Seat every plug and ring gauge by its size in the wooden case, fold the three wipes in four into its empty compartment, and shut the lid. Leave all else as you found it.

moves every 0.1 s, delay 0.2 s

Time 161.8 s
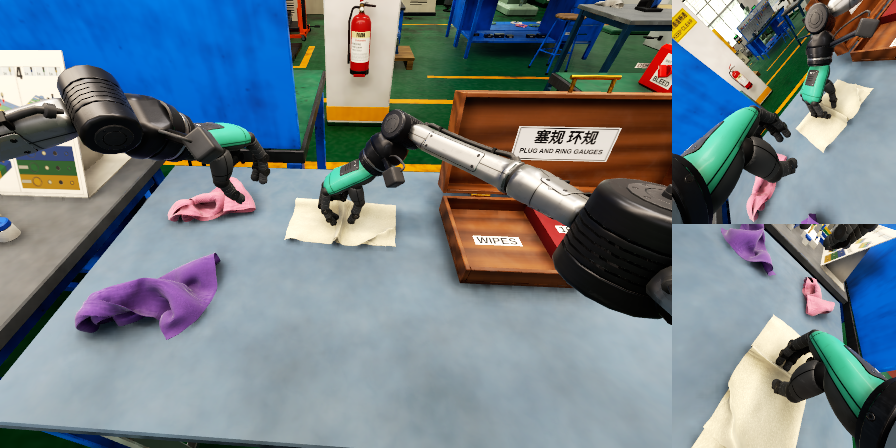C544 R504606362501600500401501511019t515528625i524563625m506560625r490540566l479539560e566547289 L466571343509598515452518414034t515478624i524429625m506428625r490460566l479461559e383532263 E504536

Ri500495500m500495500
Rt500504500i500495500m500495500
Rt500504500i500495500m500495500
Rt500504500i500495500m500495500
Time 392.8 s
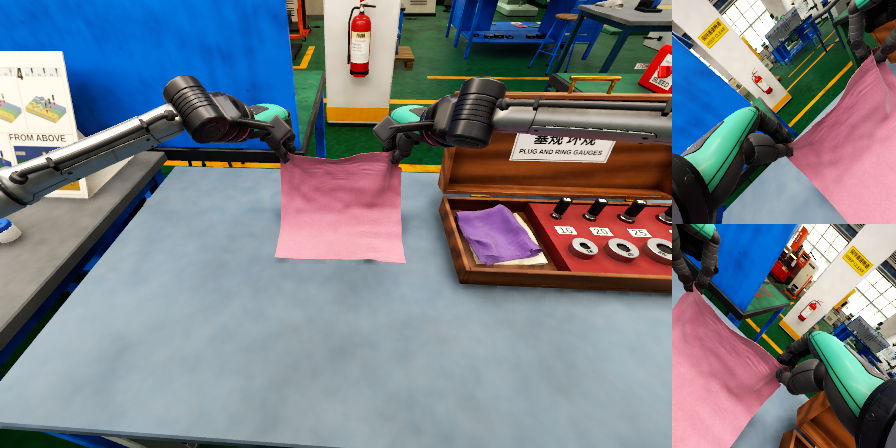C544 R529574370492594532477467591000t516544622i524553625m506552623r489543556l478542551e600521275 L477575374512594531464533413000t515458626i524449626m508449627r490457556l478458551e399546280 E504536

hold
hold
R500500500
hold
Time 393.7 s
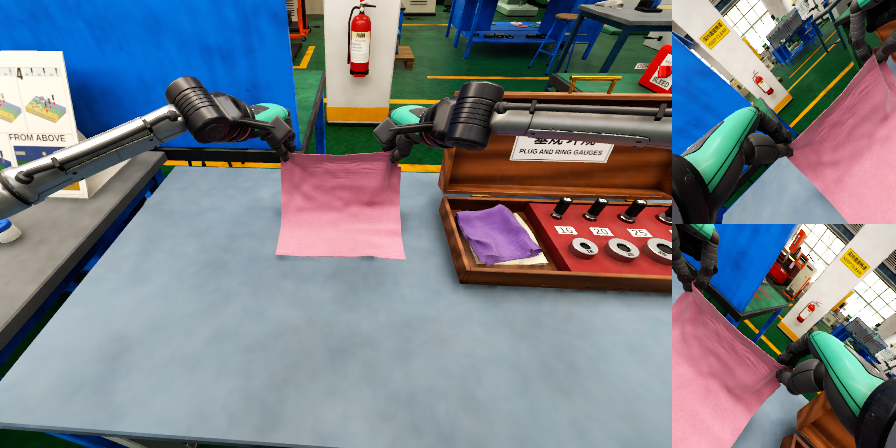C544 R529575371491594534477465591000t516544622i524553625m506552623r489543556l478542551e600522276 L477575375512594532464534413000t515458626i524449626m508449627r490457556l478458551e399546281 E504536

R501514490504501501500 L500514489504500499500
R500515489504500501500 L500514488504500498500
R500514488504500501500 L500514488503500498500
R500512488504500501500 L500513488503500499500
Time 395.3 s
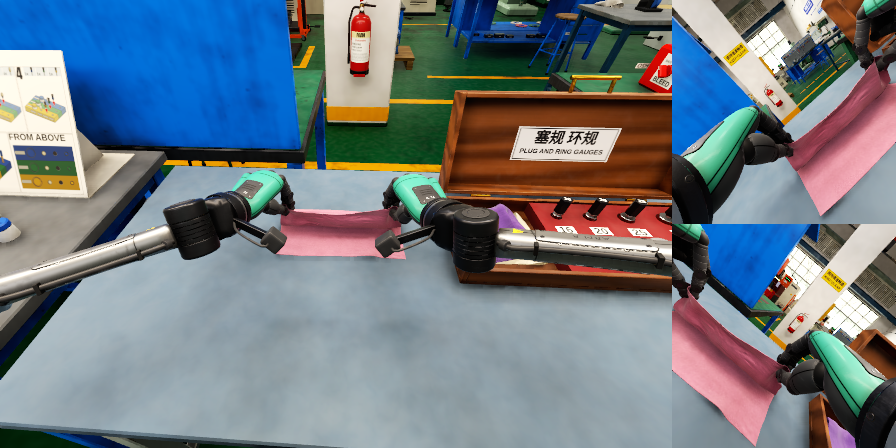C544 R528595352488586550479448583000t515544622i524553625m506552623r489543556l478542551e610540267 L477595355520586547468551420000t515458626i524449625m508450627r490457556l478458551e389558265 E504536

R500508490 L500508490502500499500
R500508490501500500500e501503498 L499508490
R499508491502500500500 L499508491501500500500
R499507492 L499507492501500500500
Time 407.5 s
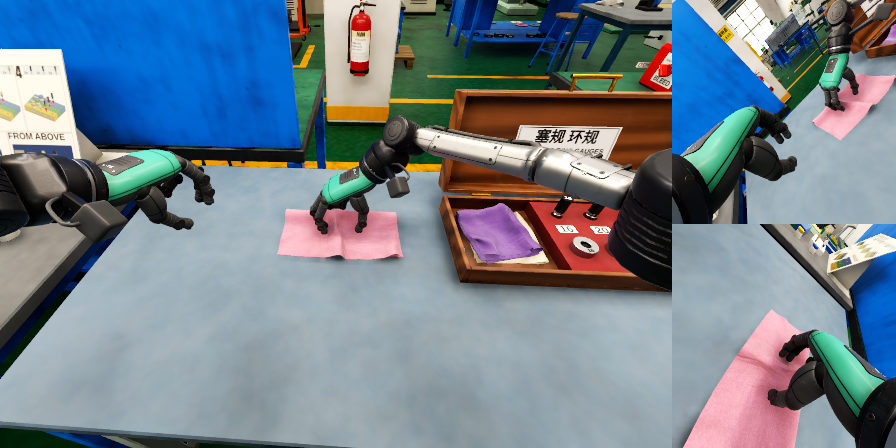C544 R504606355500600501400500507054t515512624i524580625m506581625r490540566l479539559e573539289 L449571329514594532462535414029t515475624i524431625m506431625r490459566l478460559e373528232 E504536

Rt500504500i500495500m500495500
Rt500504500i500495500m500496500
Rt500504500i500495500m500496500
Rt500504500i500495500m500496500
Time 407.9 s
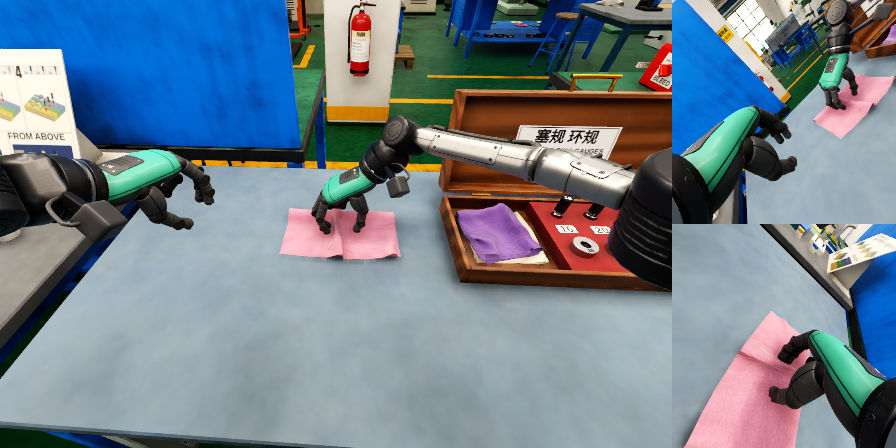C544 R504606355500600500400500507044t515516624i524575625m506575625r490540566l479539559e573539289 L449571329514594532462535414029t515475624i524431625m506431625r490459566l478460559e373528232 E504536

Rt500504500i500495500m500496500
Rt500505500i500495500m500496500
Rt500505500i500495500m500496500
Rt500505500i500495500m500496500
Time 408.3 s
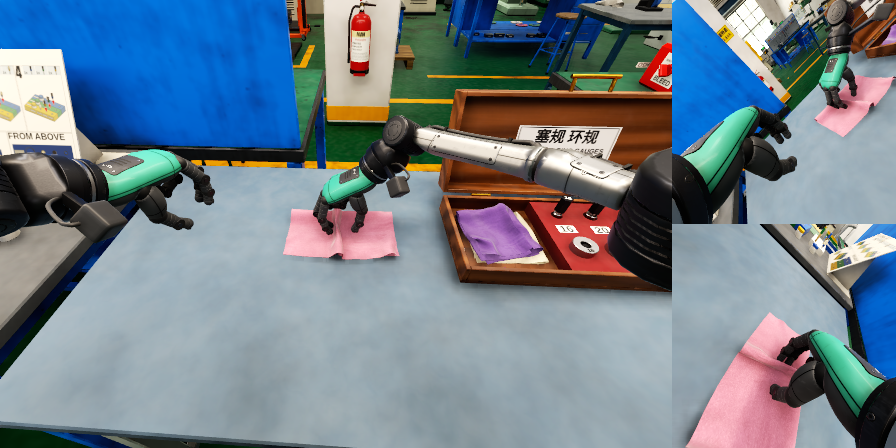C544 R504606355500600500400500507035t515519624i524569625m506570625r490540566l479539559e573539289 L449571329514594532462535414029t515475624i524431625m506431625r490459566l478460559e373528232 E504536

Rt500505500i500495500m500496500
Rt500505500i500495500m500496500
Rt500505500i500495500m500496500
Rt500506500i500494500m500496500
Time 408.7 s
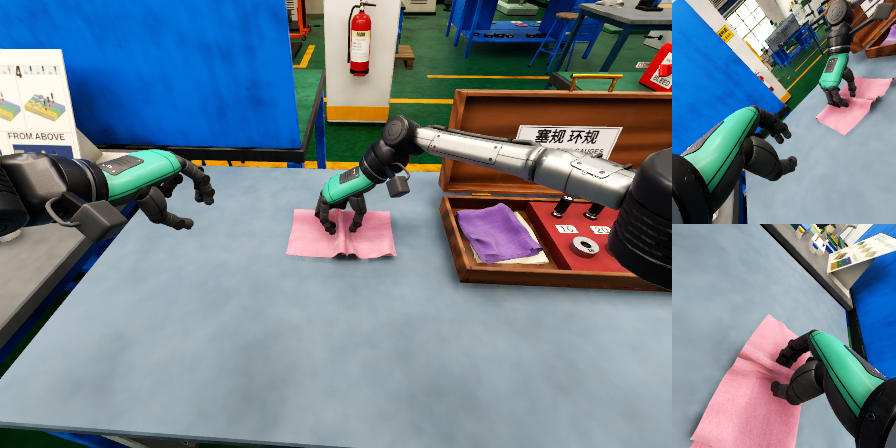C544 R504606355500600500400500507025t515524625i524564626m506565625r490540566l479539559e573539289 L449571329514594532462535414029t515475624i524431625m506431625r490459566l478460559e373528232 E504536

Rt500506500i500494500m500496500
Rt500506500i500494500m500496500
Rt500506500i500494500m500495500
Rt500506499i500494499m500495500
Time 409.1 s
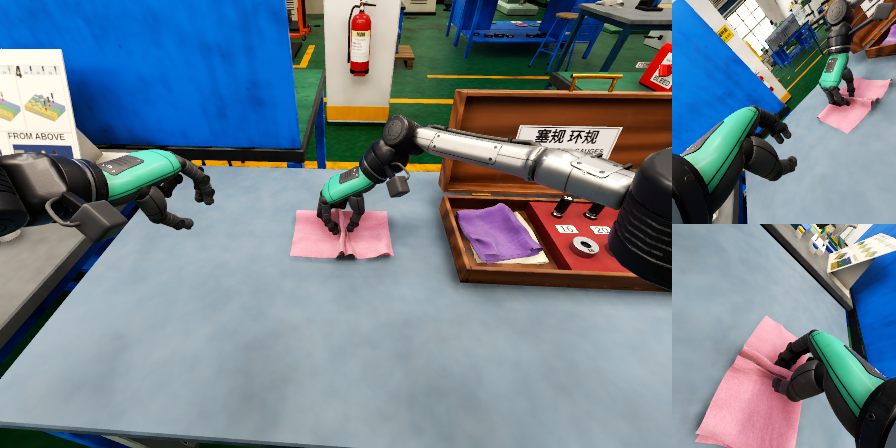C544 R504606355500600500400500507013t515530625i524557626m506560625r490540566l479539559e573539289 L449571329514594532462535414029t515475624i524431625m506431625r490459566l478460559e373528232 E504536

Rt501507500i500493499m500495500
Ri500494499m500495500
Rt501502500m500495500
Rm500494500
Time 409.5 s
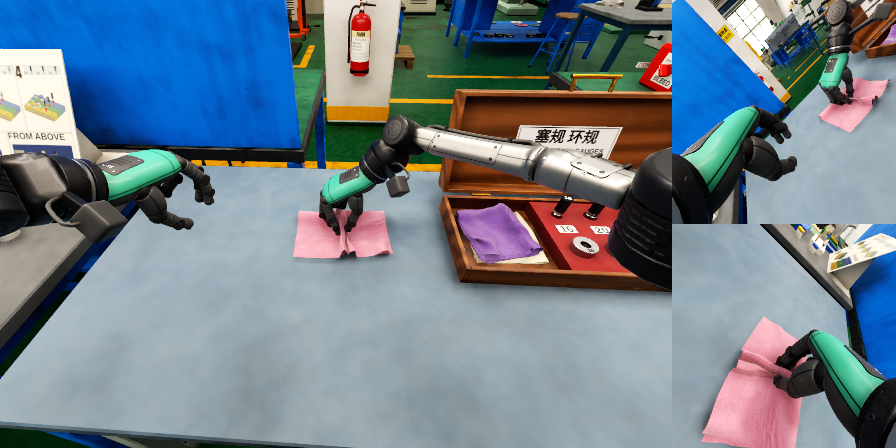C544 R504606355500600500400500507003t514534625i525551626m506554626r490540566l479539559e573539289 L449571329514594532462535414029t515475624i524431625m506431625r490459566l478460559e373528232 E504536

Rm500493499
Rt501512497i498495498m499497498r500500499
Rt502520494i497492497m499495496r500500497l501501498
Rt502525492i496490496m499492495
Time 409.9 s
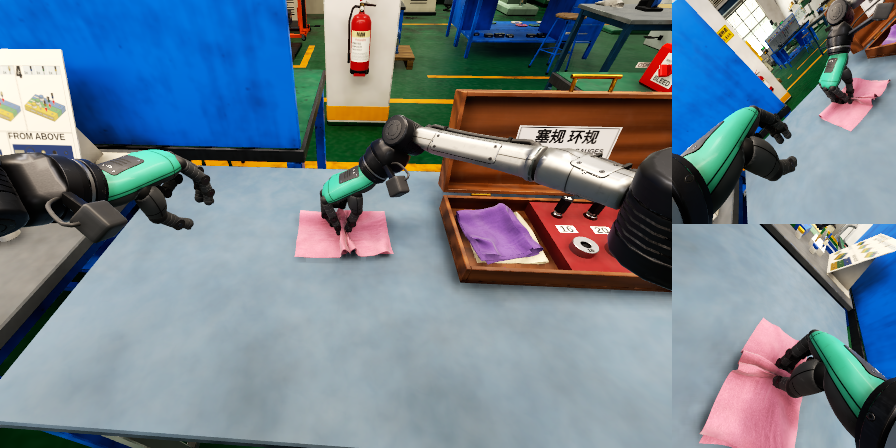C544 R504606355500600501400500507002t515532626i525549625m507550626r490540566l479539559e573539289 L449571329514594532462535414029t515475624i524431625m506431625r490459566l478460559e373528232 E504536

Rr500500497l501501497
Rr500500497
Rr500500497l500500498
Rr500500497l500500498
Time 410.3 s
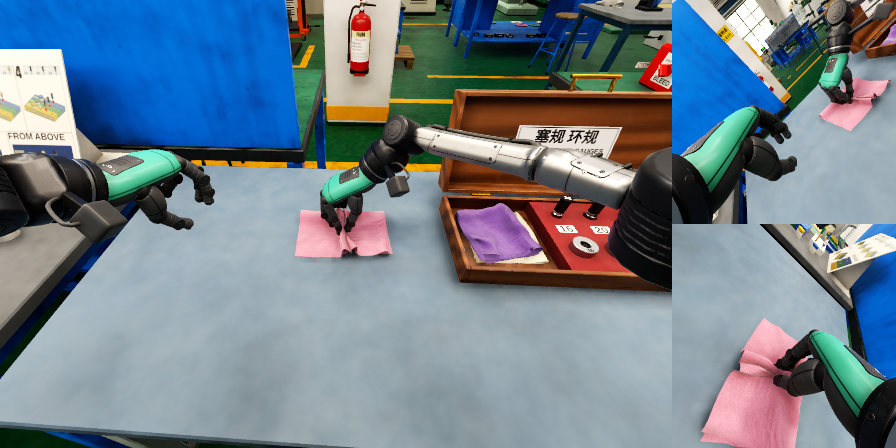C544 R504606355500600500400500507001t515535625i524549625m507551626r490540562l479540556e573539289 L449571329514594532462535414029t515475624i524431625m506431625r490459566l478460559e373528232 E504536

Rl500500498
R500502500r500501497l500501498
R500500500l500501498
R500497499l500501498
R500493499r500501499
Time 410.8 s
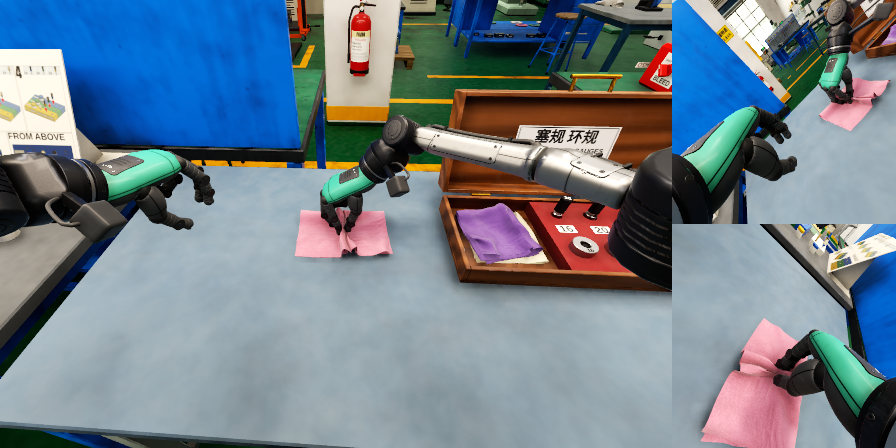C544 R504606355500600500400500507000t515535625i524549625m507552626r490540559l479540553e573539289 L449571329514594532462535414029t515475624i524431625m506431625r490459566l478460559e373528232 E504536

R500490500l500501499
R501489500r499501499
R501489499r499501499
R500489499r500501499
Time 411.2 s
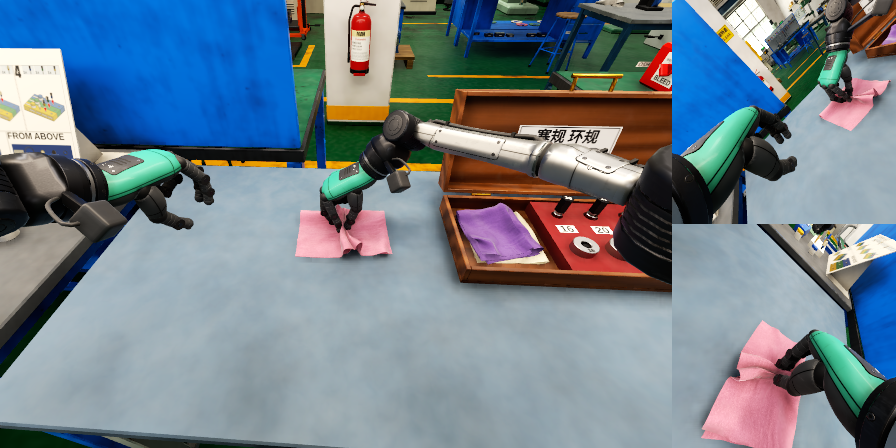C544 R504603354500600500400500507000t515535626i524549625m507552626r490542557l478541552e574538289 L449571329514594532462534414029t515475624i524431625m506431625r490459566l478460559e373528232 E504536

R500488500r500501499
R500488500
R501487499e501491500
R502485499e502491500
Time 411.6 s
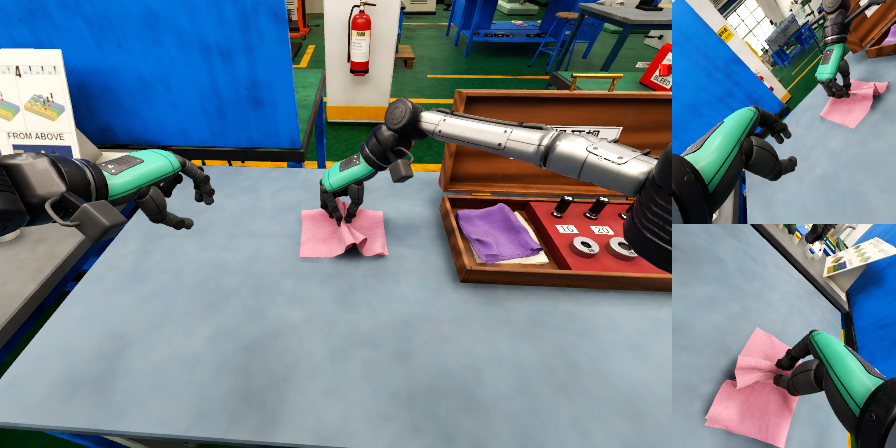C544 R504599354500600500400500507000t515535626i524549625m507552626r490543556l478542551e575536289 L449571329514594532462534414029t515475624i524431625m506431625r490459566l478460559e373528232 E504536

R503483500e503491499
R504484499499500500500e503492499
R503483499e503492499
R503483499e503492499
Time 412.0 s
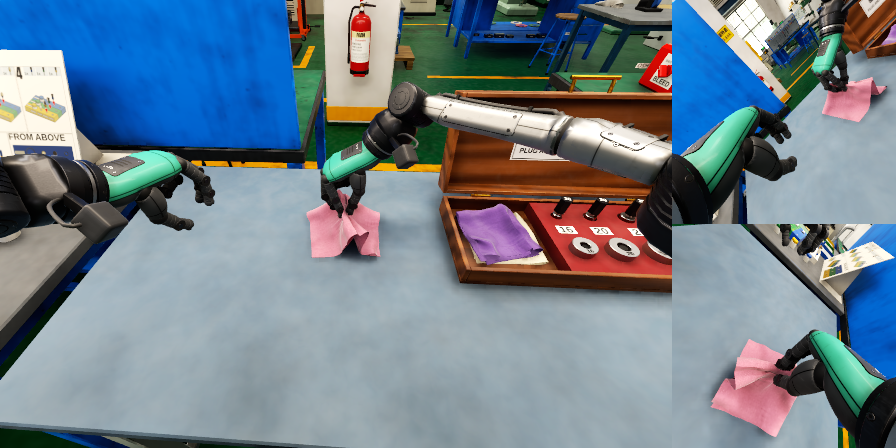C544 R505593354500600500400500507000t515535626i524549625m507552626r490543556l478542551e576532289 L449572329514594532462534414029t515475624i524431625m506431625r490459566l478460559e373528232 E504536

R503484499e503493499
R505483500e504492498
R508485499e506492497
R511486499
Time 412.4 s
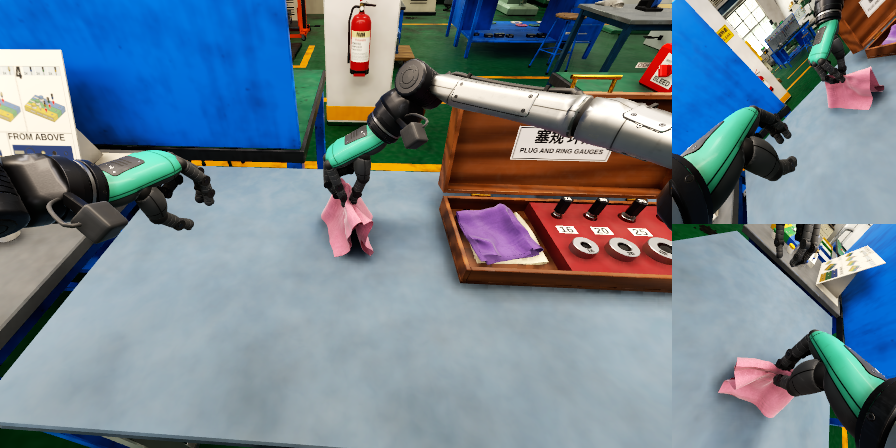C544 R506585354500600500400500507000t515535626i524549625m507552626r490543556l478542551e578529288 L449571329514594532462534414029t515475624i524431625m506431625r490459566l478460559e373528232 E504536

R513487499
R515489498
R516489499
R516489499
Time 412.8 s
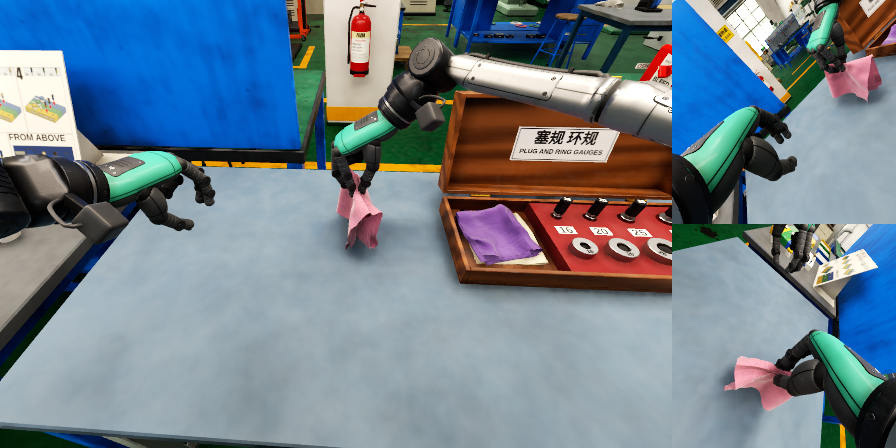C544 R510579354500600500400500507000t515535626i524549625m507552626r490543556l478542551e581526287 L449572329514594532462534414029t515475624i524431625m506431625r490459566l478460559e373528232 E504536

R515489499
R513489498
R510492499
R507495499
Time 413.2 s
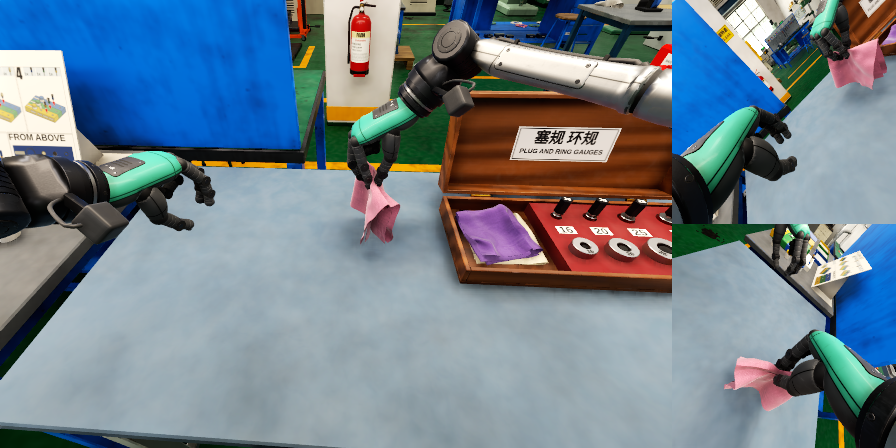C544 R517575353500600500400500507000t515535626i524549625m507552626r490543556l478542551e585524285 L449572329514594532462534414029t515475624i524431625m506431625r490459566l478460559e373528232 E504536

hold
hold
hold
hold
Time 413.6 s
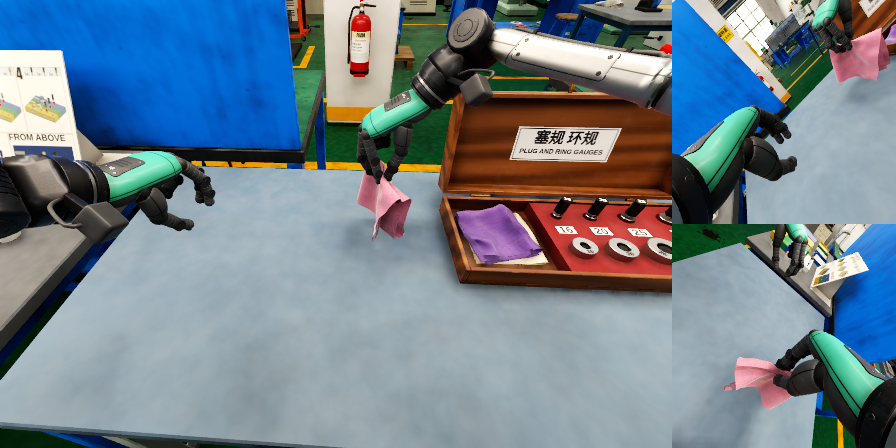C544 R520572353500600500400500507000t514535626i524549625m507552626r490543556l478542551e587524284 L449572329514594532462534414029t515475624i524431625m506431625r490459566l478460559e373528232 E504536

hold
hold
hold
hold
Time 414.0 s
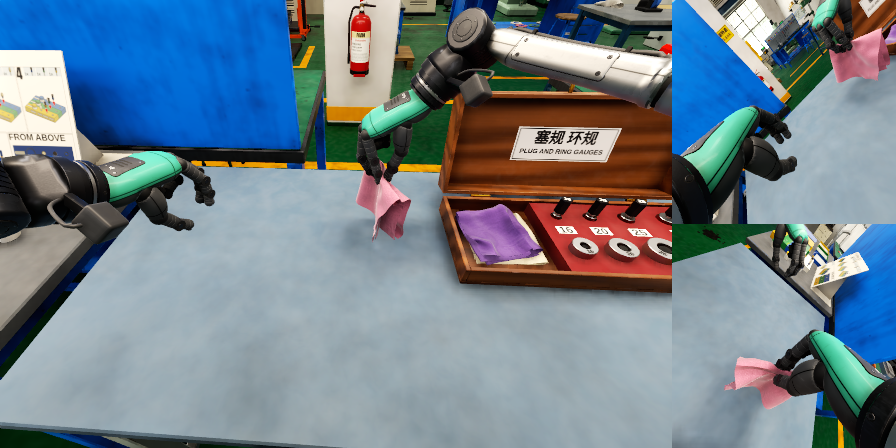C544 R520572353500600499400500507000t515535626i524549625m507552626r490543556l478542551e587524284 L449572329514594532462534414029t515475624i524431625m506431625r490459566l478460559e373528232 E504536

hold
hold
hold
hold
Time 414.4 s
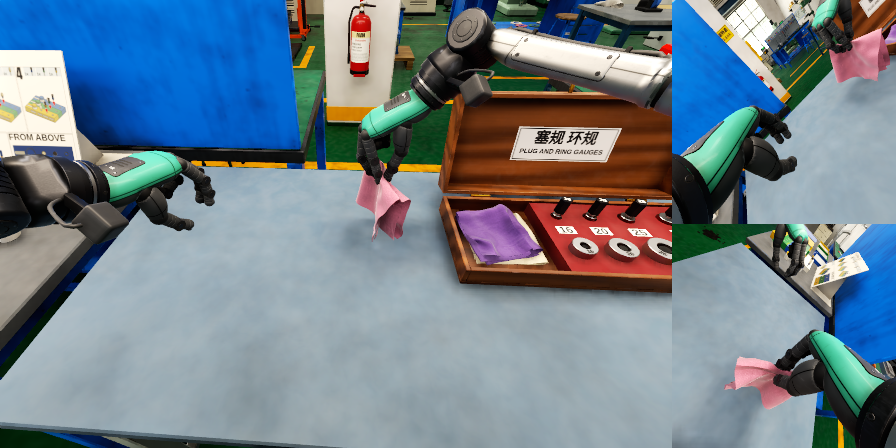C544 R520572353500600499400500507000t515535626i524549625m507552626r490543556l478542551e587524284 L449572329514594532462534414029t515475624i524431625m506431625r490459566l478460559e373528232 E504536

hold
hold
R503500500
R507501499501500501500
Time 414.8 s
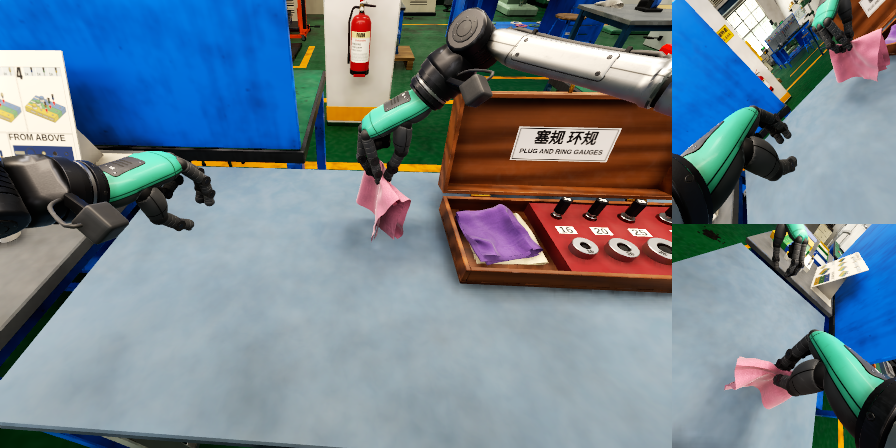C544 R520572353500600499400500507000t515535626i524549625m507552626r490543556l478542551e587524284 L449572329514594532462534414029t515475624i524431625m506431625r490459566l478460559e373528232 E504536

R513503498501500502500
R518504498500500502500e513502493
R520505497500500502500e513502494
R521505497500499503500e515504491
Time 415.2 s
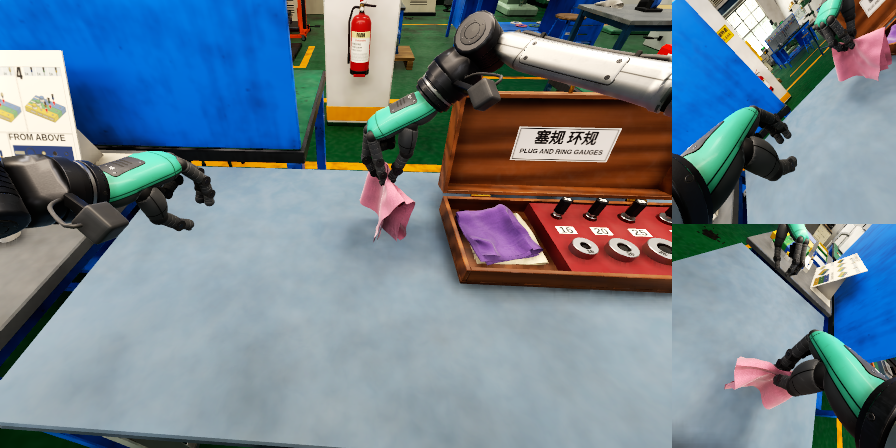C544 R523573352499600500400499507000t514535626i524549625m507552626r490543556l478542551e590525282 L449572329514594532462534414029t515475624i524431625m506431625r490459566l478460559e373528232 E504536

R522505497
R522504497500500502500
R521505497500500503500
R521506497500500503500
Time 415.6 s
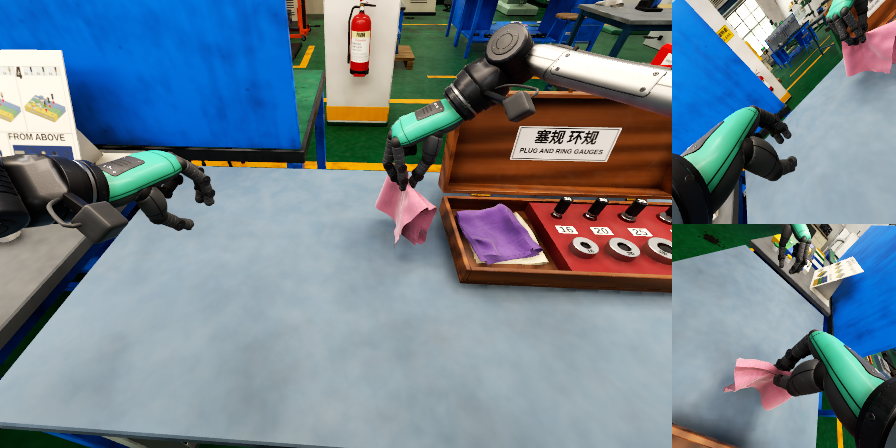C544 R532575351496600500400496506000t514535626i524549625m507552626r490543556l478542551e596526279 L449571329514594532462534414029t515475624i524431625m506431625r490459566l478460559e373528232 E504536

R522505497500500502500
R522505497500500502500
R521506497500500503500
R520506498500500503500e509503492
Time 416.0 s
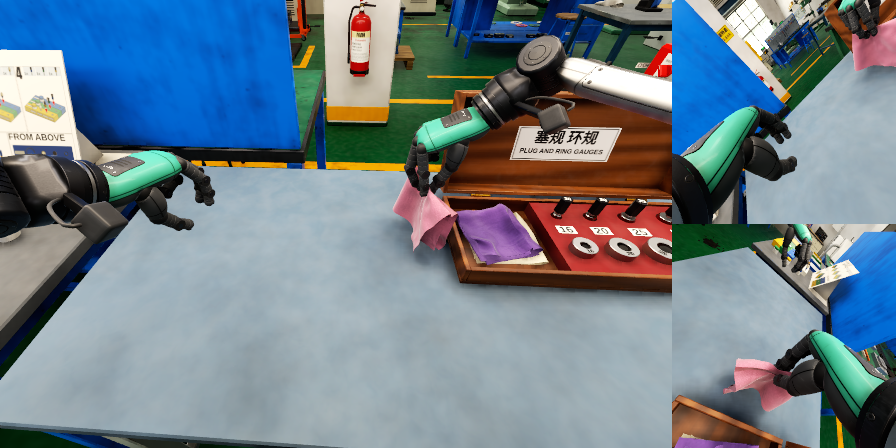C544 R542578350492600501401492506000t514535626i524549625m507552626r490543556l478542551e602529275 L449572329514594532462534414029t515475624i524431625m506431625r490459566l478460559e373528232 E504536

R519506498500500503500
R517506499500500503500
R517506499500500503500
R517506499500500503500
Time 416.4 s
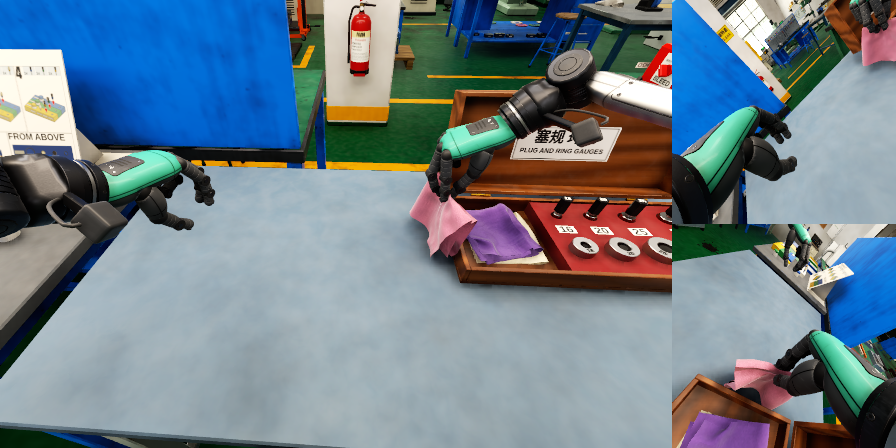C544 R550580349487599501401487506000t514535626i524549625m507552626r490543556l478542551e606531272 L449571329514594532462534414029t515475624i524431625m506431625r490459566l478460559e373528232 E504536

R517506499500500503500
R517507499500500503500
R516506499500500503500
R516506499500500503500
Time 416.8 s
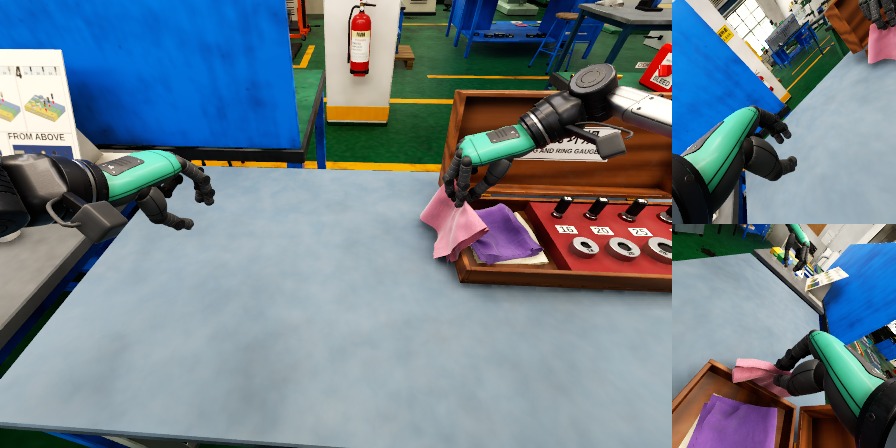C544 R557583348483598501402483506000t514535626i524549625m507552626r490543556l478542551e608534270 L449571329514594532462534414029t515475624i524431625m506431625r490459566l478460559e373528232 E504536

R515506499501500503500
R514506499501500503500
R514505499500500502500e501501498
R514505499500500502500e501500499
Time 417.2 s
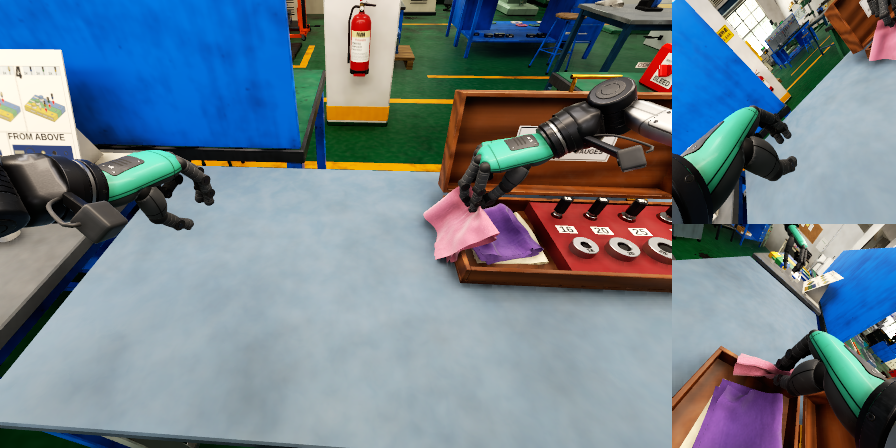C544 R564586348478598502403478506000t514535626i524549625m507552626r490543556l478542551e610537268 L449571329514594532462534414029t515475624i524431625m506431625r490459566l478460559e373528232 E504536

R513504499500500503500
R513506499
R514505500500500502500
R514505499500500502500
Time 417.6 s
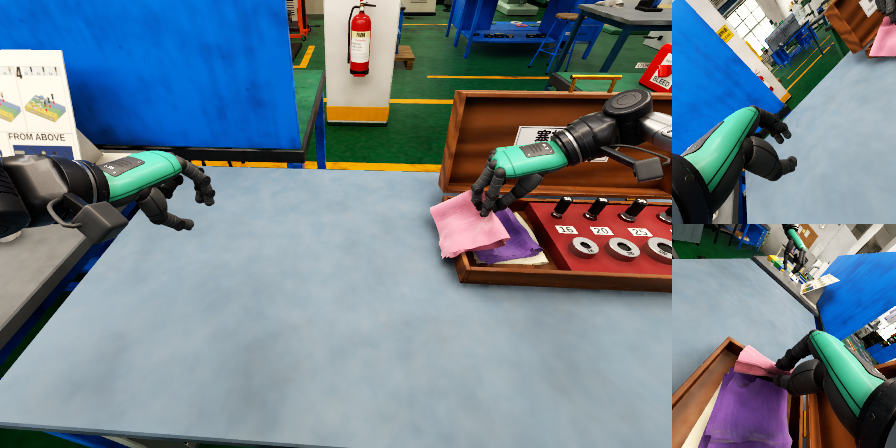C544 R570588348474597502404474506000t514535626i524549625m507552626r490543556l478542551e610538267 L449572329514594532462534414029t515475624i524431625m506431625r490459566l478460559e373528232 E504536

R513505499500500503500
R513505499e498509501
R513505499501500502500
R512505499500500503500
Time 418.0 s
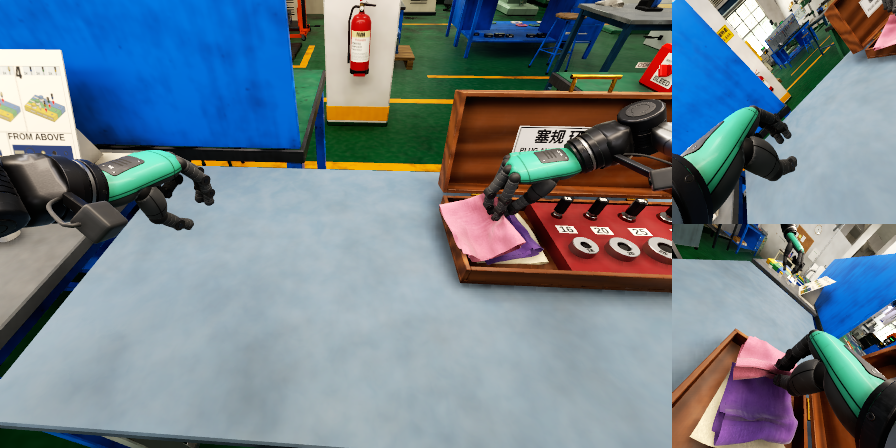C544 R576591347471596502405471506000t514535626i524549625m507552626r490543556l478542551e610540267 L449571329514594532462534414029t515475624i524431625m506431625r490459566l478460559e373528232 E504536

R511505499500500503500
R510505499500500502500
R511505499500500502500
R510504499500500503500
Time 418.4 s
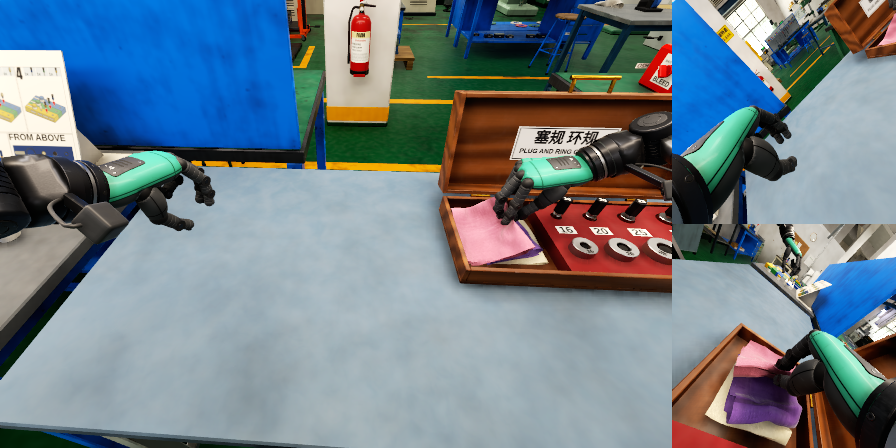C544 R581593347467594502406467506000t514535626i524549625m507552626r490543556l478542551e609543268 L449572329514594532462534414029t515475624i524431625m506431625r490459566l478460559e373528232 E504536

R510504500501500503500
R510504500500500503500
R509504499500500503500
R507504499e494508505
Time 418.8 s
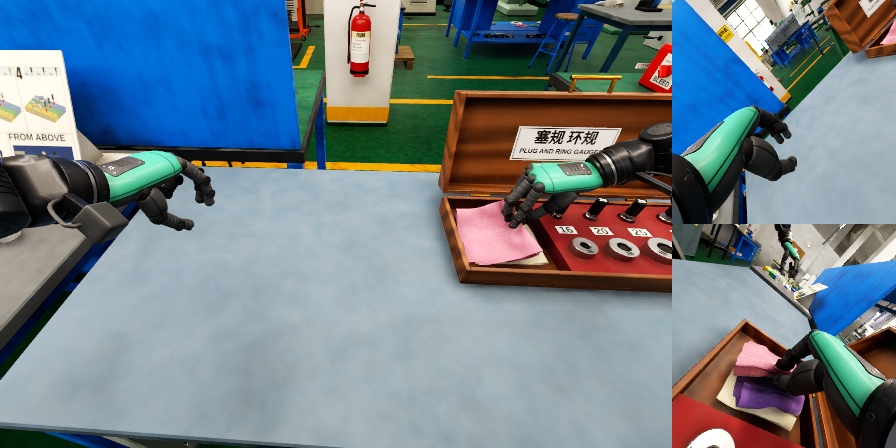C544 R586595347463593503407463506000t514535626i524549625m507552626r490543556l478542551e607545269 L449572329514594532462534414029t515475624i524431625m506431625r490459566l478460559e373528232 E504536

R505502500500500502500e494507504
R503501500e494504504
R501500500
hold
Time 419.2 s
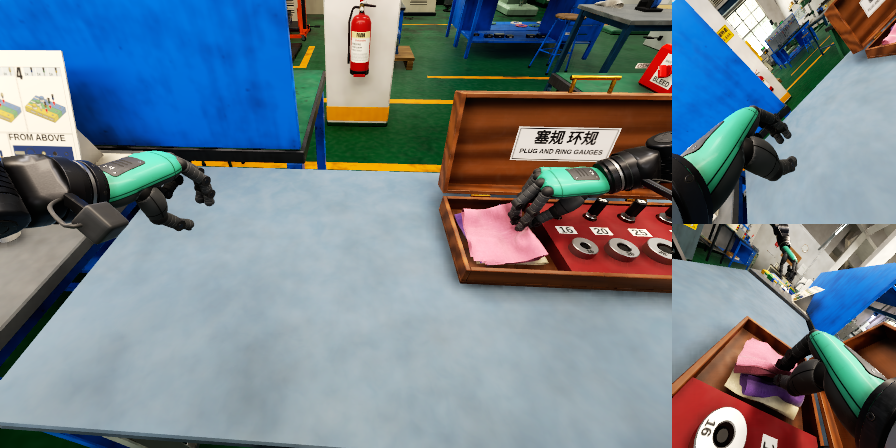C544 R589597346460592503409460506000t514535626i524549625m507552626r490543556l478542551e604548271 L449572329514594532462534414029t515475624i524431625m506431625r490459566l478460559e373528232 E504536

hold
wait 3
Rt502515495i498497499m499498497r500499502l500499501
Rt501500498i501512502m500510499r500498506l501499503
Rt501490499i501518501m500517499l501498507
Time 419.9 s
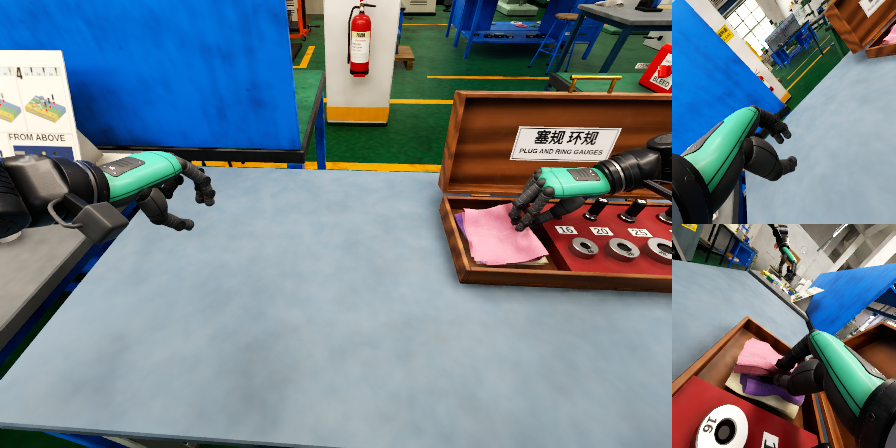C544 R589597346460591503409459506000t514535626i524549625m507552626r490543556l478542551e604548272 L449572329514594532462534414029t515475624i524431625m506431625r490459566l478460559e373528232 E504536

Rt501486499i500519500m500517500
Rt500489500i499514498m500510500r500500502l500499504
Ri499507498r500500502
Ri500502499r500500502l500500501
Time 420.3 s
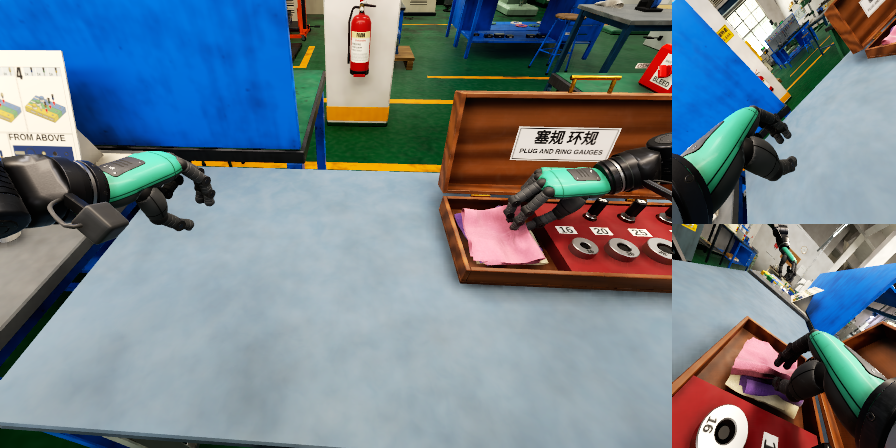C544 R589597347460591503409459506023t515527624i525564627m507567625r490541562l479540557e604548272 L449572329514594532462534414029t515475624i524431625m506431625r490459566l478460559e373528232 E504536

Rr500500502
Rr500500502l501500501
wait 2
R501499500
R502498499
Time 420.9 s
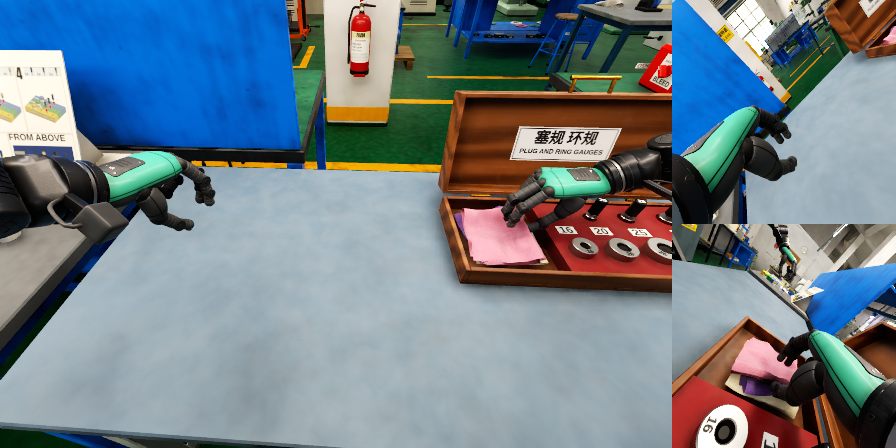C544 R589597346460591503409459506033t515523624i524571625m507571625r490541565l479539560e604548272 L449572329514594532462534414029t515475624i524431625m506431625r490459566l478460559e373528232 E504536

R504497499
R507495499
R507494499
R507494499
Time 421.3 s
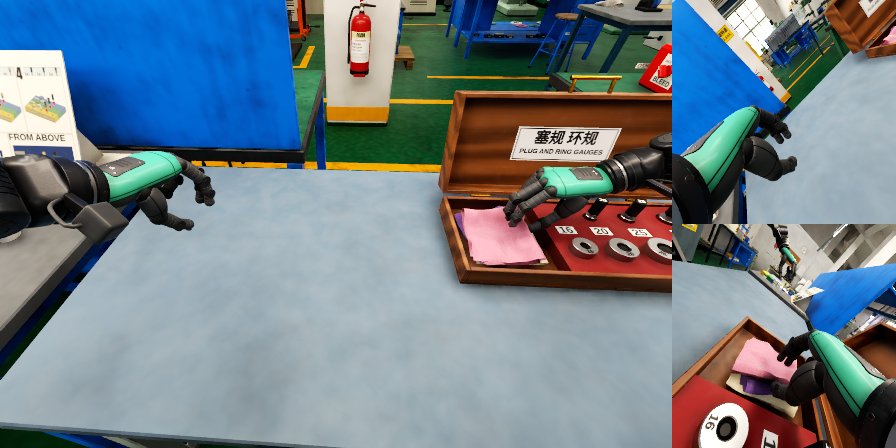C544 R590596346460591503409459506033t515523624i524571625m507571625r490541565l479539560e604548272 L449572329514594532462534414029t515475624i524431625m506431625r490459566l478460559e373528232 E504536

R507492498
R506490498500501499500
R505488498500501497500
R505486497500502496500
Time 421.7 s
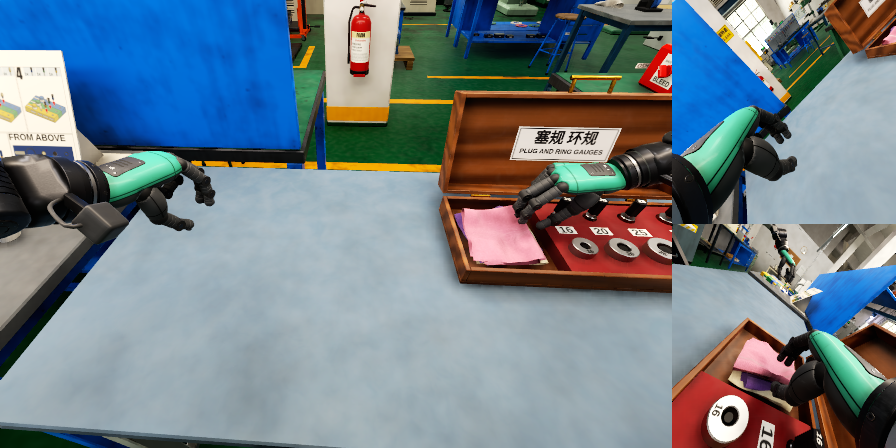C544 R593594346459591503409459506033t515523624i524571625m507571625r490541565l479539560e603547273 L449572329514594532462534414029t515475624i524431625m506431625r490459566l478460559e373528232 E504536

R503484496500503496500
R501482495500505497500
R498480493499508497500
R495479491499510497500
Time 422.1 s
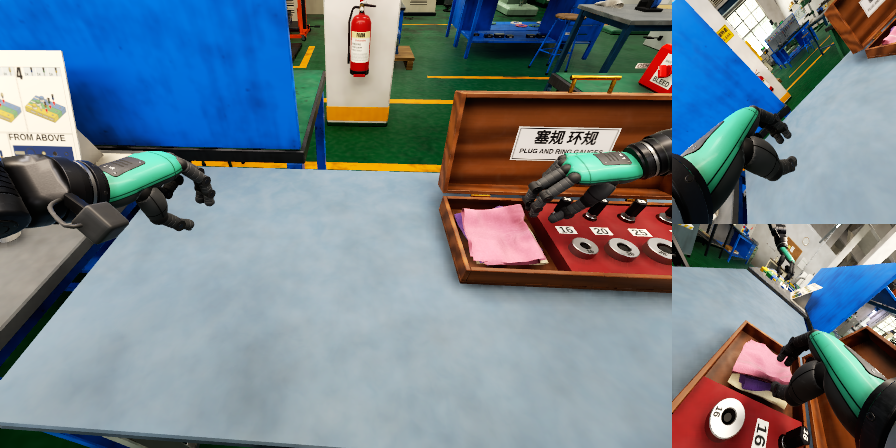C544 R595588345464593504407464509033t515523624i524571625m507571625r490541565l479539560e610544267 L449572329514594532462534414029t515475624i524431625m506431625r490459566l478460559e373528232 E504536

R494477489499511498500
R494476489499511498500e518489470
R493476489499512498500e516487471
R492477489499512498500
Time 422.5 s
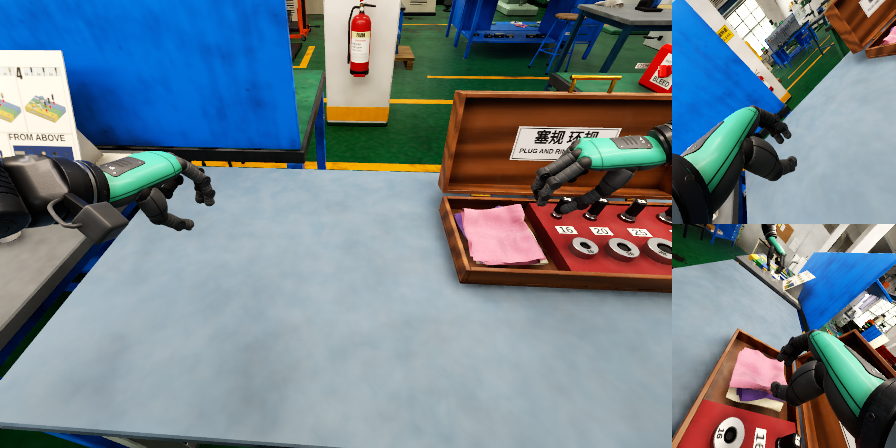C544 R594579341470595507408469523033t515523624i524571625m507571625r490541565l479539560e619541255 L449572329514594532462534414029t515475624i524431625m506431625r490459566l478460559e373528232 E504536

R493478489499511498500
R494479490500510498500
R495484492500508499500
R497490495500505500500
